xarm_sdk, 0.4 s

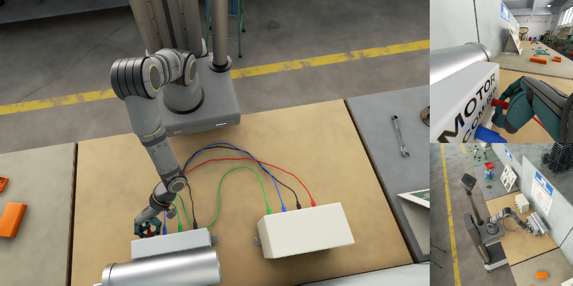R 509 -181 57, 68 -5 -73, -7 -100 0, 2, tips 13 27 90, 16 46 92, 5 38 52. Base. Camera 617 35 918, -41 5 -91, 19 98 -3
arm.set_servo_cartesian([509.5, -181.4, 57.0, 179.9, -43.2, -4.1])
arm.set_gripper_position(24)
arm.move_thumb(13.1, 27.3, 89.9)
arm.move_index(15.5, 46.2, 91.8)
arm.move_middle(5.3, 38.2, 52.4)
base.move(0.0, 0.0, 0.0)

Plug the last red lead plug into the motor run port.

arm.set_servo_cartesian([512.0, -181.1, 58.8, 179.9, -43.2, -4.0])
arm.set_gripper_position(51)
arm.move_thumb(12.8, 25.1, 90.1)
arm.move_index(15.5, 47.3, 91.9)
arm.move_middle(5.3, 38.2, 52.5)
base.move(-0.3, 0.0, 0.0)
